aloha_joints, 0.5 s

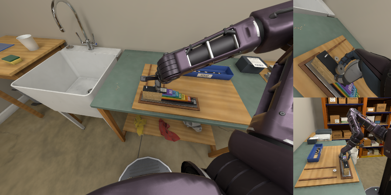R joints 134 39 -134 133 67 -64 107, 446 -129 960, -1 0 -100, 98 -18 -1, 28, tips 12 19 104, 20 59 106, 6 60 105, -8 34 49, -19 34 44. Torso joints 590. Base. Camera 125 -16 1304, 61 -11 -79, -18 -98 0
[2.335, 0.674, -2.334, 2.317, 1.167, -1.122, 1.859, 0.35, 0.012, 0.019, 0.104, 0.020, 0.059, 0.106, 0.006, 0.060, 0.105, -0.008, 0.034, 0.049, -0.019, 0.034, 0.044, 0.590, 0.000, 0.000, 0.000]

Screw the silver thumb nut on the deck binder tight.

[2.156, 1.012, -2.157, 2.147, 1.598, -0.728, 0.309, 0.36, 0.013, 0.018, 0.104, 0.020, 0.060, 0.105, 0.006, 0.060, 0.105, -0.008, 0.034, 0.053, -0.017, 0.033, 0.047, 0.590, 0.000, 0.000, 0.000]
